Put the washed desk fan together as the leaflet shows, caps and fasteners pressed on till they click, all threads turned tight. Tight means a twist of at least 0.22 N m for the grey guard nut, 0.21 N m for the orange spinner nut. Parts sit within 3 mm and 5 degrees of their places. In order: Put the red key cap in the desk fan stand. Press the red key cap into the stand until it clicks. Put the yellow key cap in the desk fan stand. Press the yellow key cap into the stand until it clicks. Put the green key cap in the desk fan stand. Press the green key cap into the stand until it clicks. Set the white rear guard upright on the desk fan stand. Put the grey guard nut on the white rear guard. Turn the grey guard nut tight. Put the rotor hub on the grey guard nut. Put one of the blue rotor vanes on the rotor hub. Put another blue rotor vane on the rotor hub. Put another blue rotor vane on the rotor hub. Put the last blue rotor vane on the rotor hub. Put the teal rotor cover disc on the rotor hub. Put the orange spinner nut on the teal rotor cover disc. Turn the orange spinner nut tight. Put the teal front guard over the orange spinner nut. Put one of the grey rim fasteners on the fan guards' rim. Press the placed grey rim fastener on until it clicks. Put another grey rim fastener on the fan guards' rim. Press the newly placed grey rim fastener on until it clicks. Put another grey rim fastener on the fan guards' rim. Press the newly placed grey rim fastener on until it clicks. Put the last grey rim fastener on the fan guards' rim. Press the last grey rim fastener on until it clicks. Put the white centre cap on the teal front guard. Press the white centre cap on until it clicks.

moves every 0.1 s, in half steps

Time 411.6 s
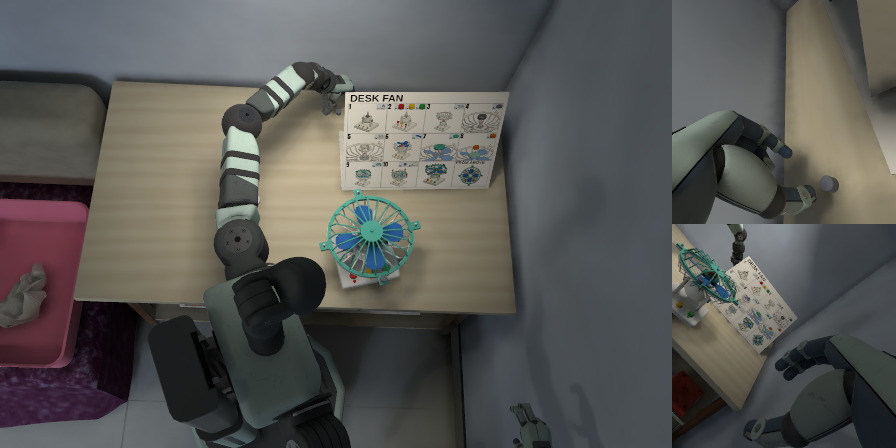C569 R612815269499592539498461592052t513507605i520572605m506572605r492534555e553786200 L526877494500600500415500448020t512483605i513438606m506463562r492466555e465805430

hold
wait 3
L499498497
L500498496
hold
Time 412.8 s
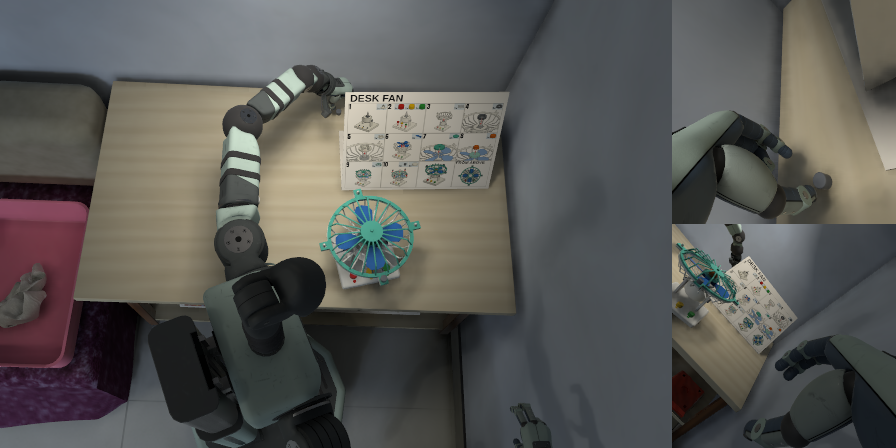C569 R612815269499592539498461592052t513507605i520572605m506572605r492534555e553786200 L526881494499600500414500448020t512483605i513438606m506463562r492466555e465806430

L494544499t500499500i500503500
L497532498t500496500i500506500
L498522499t500495500i500506500
L499510497t500495500i500506500
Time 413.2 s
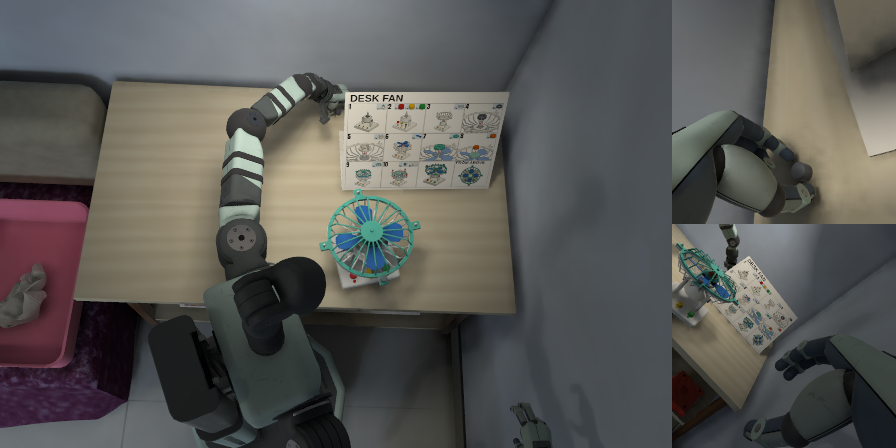C569 R612815269499592539498461592052t513507605i520572605m506572605r492534555e553786200 L525889494499600500414500448015t512481605i513442606m506463562r492466555e467809430

Lt500495500i500506500
Lt500495500i500507500
Lt500495500i500507500
Lt500495500i501507500
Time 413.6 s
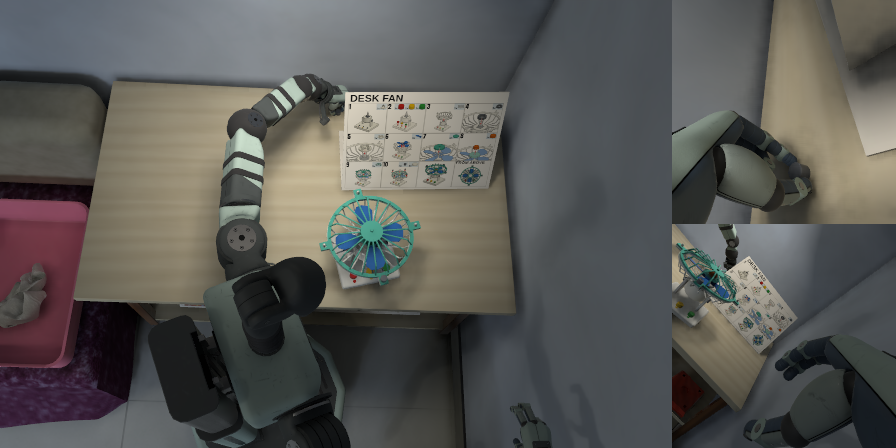C569 R612815269499592539498461592052t513507605i520572605m506572605r492534555e553786200 L525889493500600500414500448007t512476605i513449606m506463562r492466555e467809430

Lt500498499i501504499
Lt501493498i502508497m500500498r500500498
Lm500500497
Lt501490498i501508498r500500497
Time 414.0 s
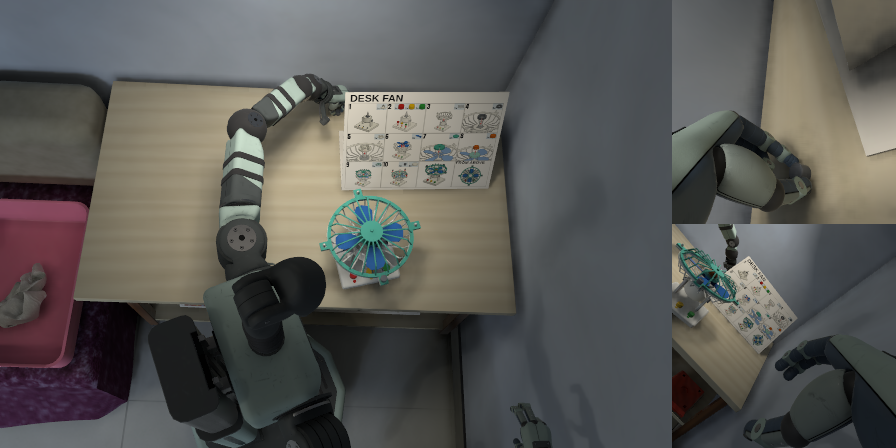C569 R612815269499592539498461592052t513507605i520572605m506572605r492534555e553786200 L525889493500600500414500448005t512475605i514451606m506463561r492466554e467809430

Lt501491498m500500497
Lr500500498
hold
L498494499i501509497m500500497r500500498
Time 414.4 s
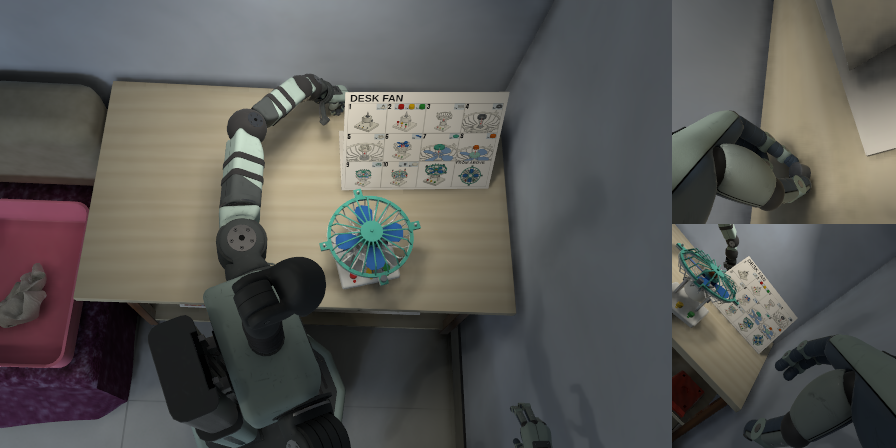C569 R612815269499592539498461592052t513507605i520572605m506572605r492534555e553786200 L525889493500600500414500448005t512474605i514451606m506463558r492466552e467809430

L493472496
L487446490500502500500
L469420474500510500500r500499499
L454404457500516500500
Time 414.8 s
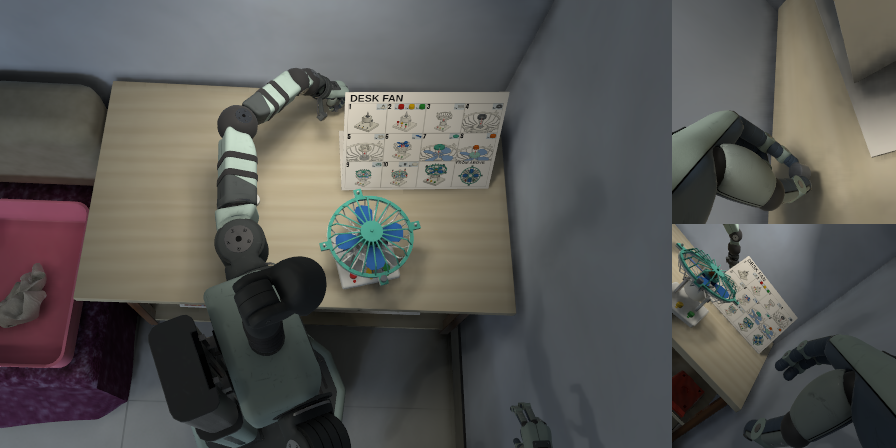C569 R612815269499592539498461592052t513507605i520572605m506572605r492534555e553786200 L522879491499600500413500451005t512475605i513451606m506463555r492466550e460805430

L446398443498520499500
L448398435498524499500
L458400427499526502500
L466404418499528502500
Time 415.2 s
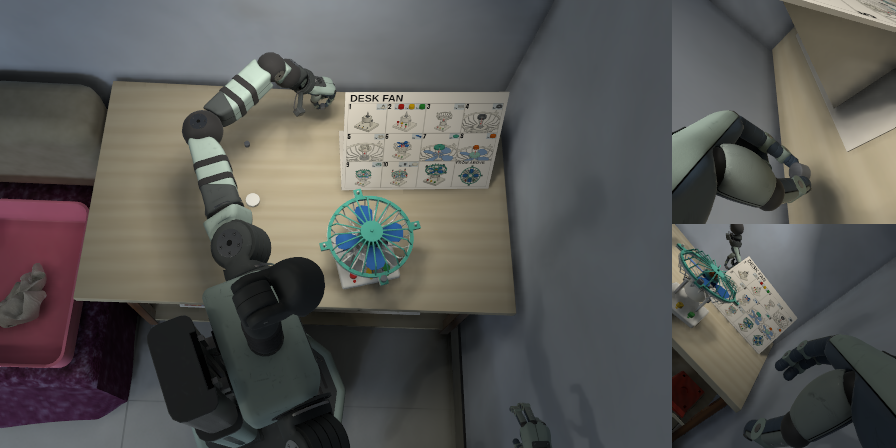C569 R612815269499592539497461592052t513507605i520572605m506572605r492534555e553786200 L512858478500600501406500465005t512475605i513451606m506463555r492465549e442806425

L476408410499530502500
L486416404499530502500e477500491
L500428401499530502500e486490496
Re500500500 L513440400497530501500e492478498
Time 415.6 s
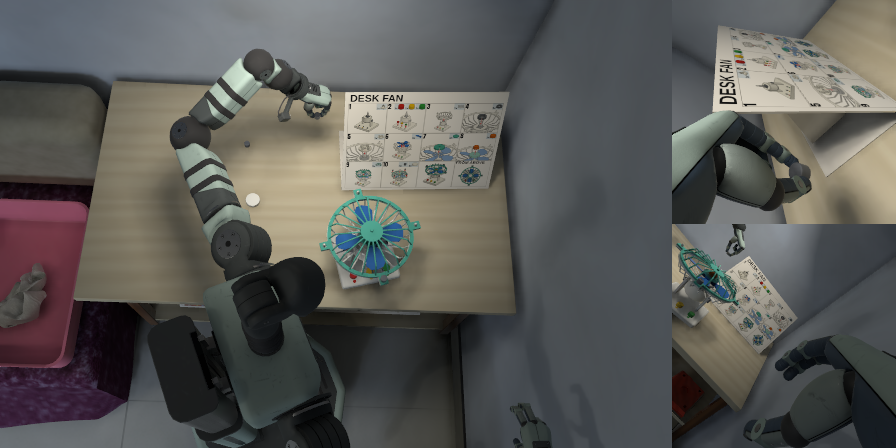C569 R612815269499592539498461592052t513507605i520572605m506572605r492534555e553785200 L510841459500600501401500486005t512475605i513451606m506463555r492465549e436807422

L531450397497530501500e500476500
L548460391496530502500e519476507
L566472393499532502500e539480517
L583486401499532502500
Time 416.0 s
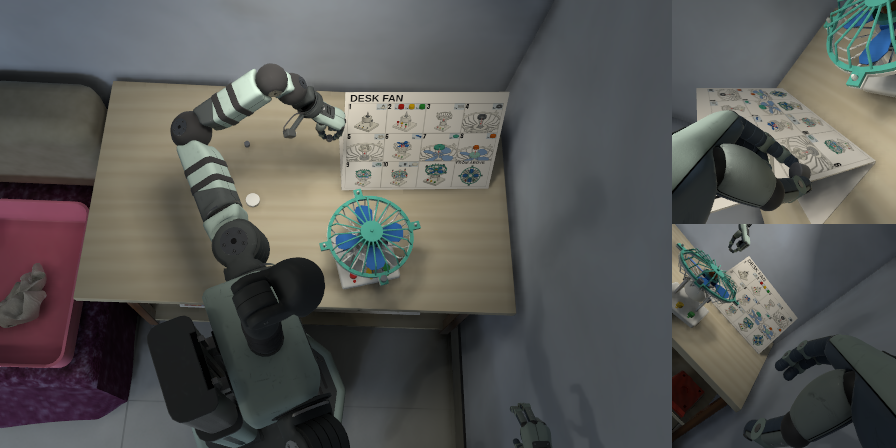C569 R612815269499592539498461592052t513507605i520572605m506572605r492534555e553785200 L519833437499600501400499508005t512475605i513451606m506463555r492465549e439802424

L596498416497530501500
L606508431497530501500
L614514453498528499500
L620520473500526500500
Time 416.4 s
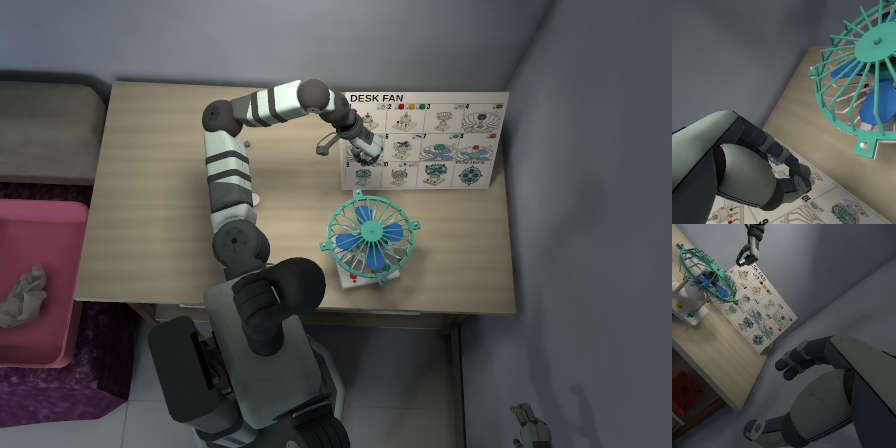C569 R612815269499592539498461592052t513507605i520572605m506572605r492534555e553785200 L541834423498600500405498530005t512475605i513451606m506463555r492465549e458798429

L619522498501524498500
L613522518501522498500e617476493
L593520529501516498500e601472485
L567510532501510498500e579476483
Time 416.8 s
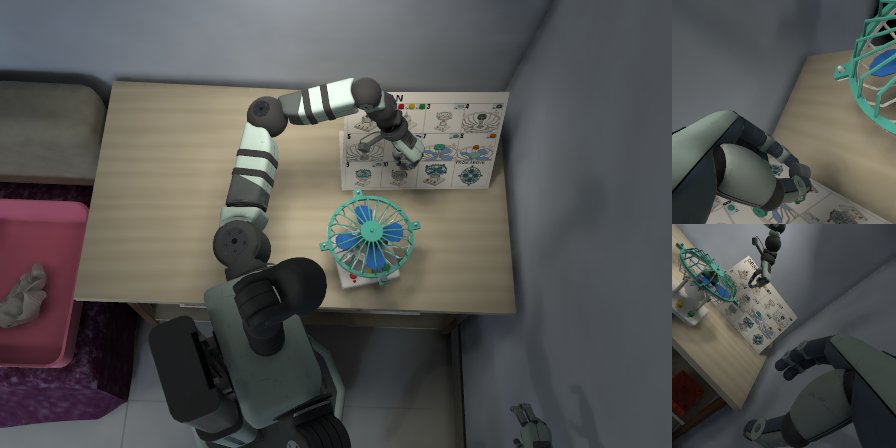C569 R612815269499592539498461592052t513507605i520572605m506572605r492534555e553786200 L565839425498600500410498544005t512475605i513451606m506463555r492465549e482794429

L536504525501506498500t502492498r500500499
hold
hold
hold
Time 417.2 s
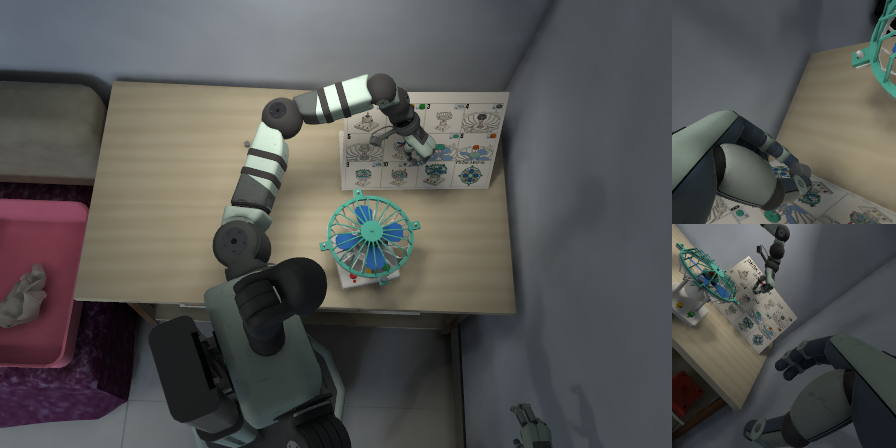C569 R612815269499592539498461592052t513507605i520572605m506572605r492534555e553786200 L570840428498600501412498547005t513475605i513451606m506463555r492465549e488792427

hold
hold
L498500499
L497502501
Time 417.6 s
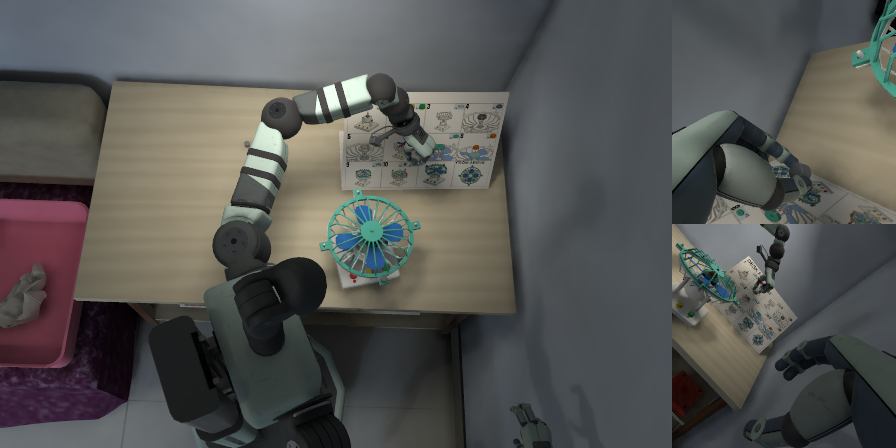C569 R612815269499592539498461592052t513507605i520572605m506572605r492534555e553786200 L570840428498600501412498547005t513475605i513451606m506463555r492465549e488792427

hold
hold
hold
B499501502
B492505511
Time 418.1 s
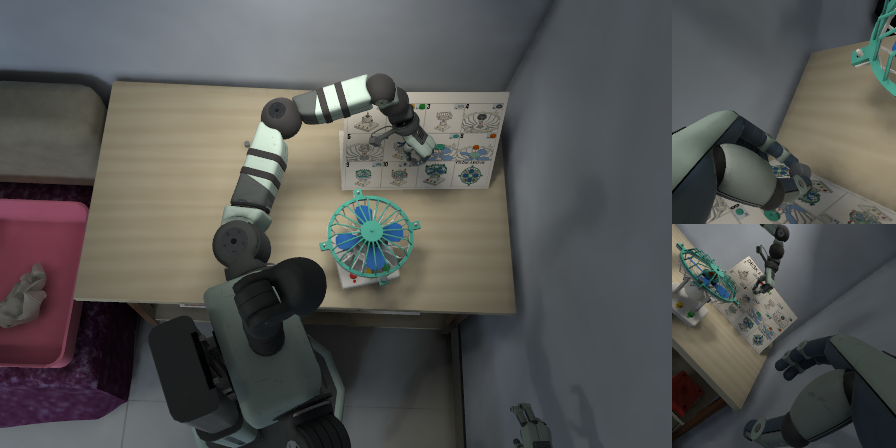C569 R612815269499592539497461592052t513507605i520572605m506572605r492534555e553786200 L570840429498600501411498547005t513475605i513451606m506463555r492465549e487792427

B480511527
B467518544
B458523557
B451526565
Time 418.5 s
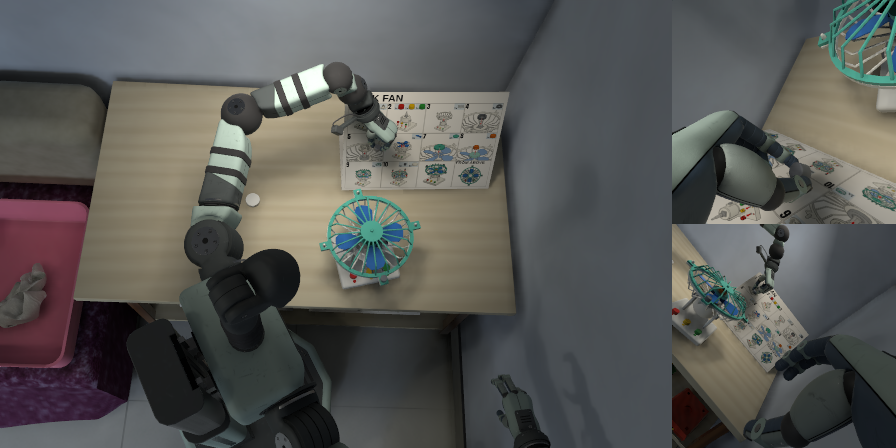C569 R601815286495592539487461591052t513507605i520572605m506572605r492534555e549786210 L541840440498600501407498536005t513475605i513451606m506463555r492465549e458792429

B449527569
B450526567
B455523561
B462520551
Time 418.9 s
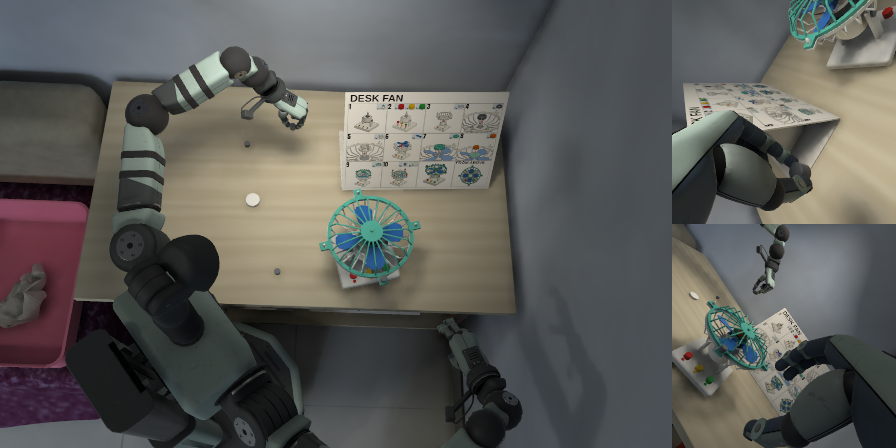C569 R577814313488592537469461587052t513507605i520572605m506572605r492534555e542786228 L488840452498600500402498517005t513475605i513451606m506463555r492465549e411792425

B473515537
B486508519
hold
hold
